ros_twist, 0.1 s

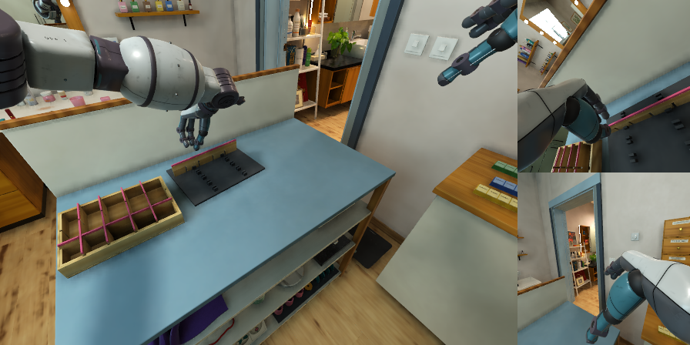R 680 -278 1328, 62 38 -69, 77 -48 43, 119, tips 21 -14 152, 30 130 154, 6 130 155. L 865 328 981, -19 20 -96, -50 -86 -8, 12, tips 21 -42 154, 30 -74 154, 6 -75 154. Base. Camera 222 11 1399, 77 10 -63, 13 -99 0

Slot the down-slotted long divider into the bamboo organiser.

right_twist: {linear: {x: 0.000, y: 0.000, z: 0.000}, angular: {x: 0.00, y: 0.00, z: 0.00}}
right_gripper: {position: 0.119}
right_thumb: {thumb_x: 0.000, thumb_y: 0.000, thumb_z: 0.000}
right_index: {index_x: 0.000, index_y: 0.000, index_z: 0.000}
right_middle: {middle_x: 0.000, middle_y: 0.000, middle_z: 0.000}
left_twist: {linear: {x: 0.128, y: -0.044, z: -0.059}, angular: {x: 0.28, y: 0.42, z: -0.55}}
left_gripper: {position: 0.012}
left_thumb: {thumb_x: 0.000, thumb_y: 0.000, thumb_z: 0.000}
left_index: {index_x: 0.000, index_y: 0.000, index_z: 0.000}
left_middle: {middle_x: 0.000, middle_y: 0.000, middle_z: 0.000}
cmd_vel: {linear: {x: 0.000, y: 0.000}, angular: {z: 0.00}}
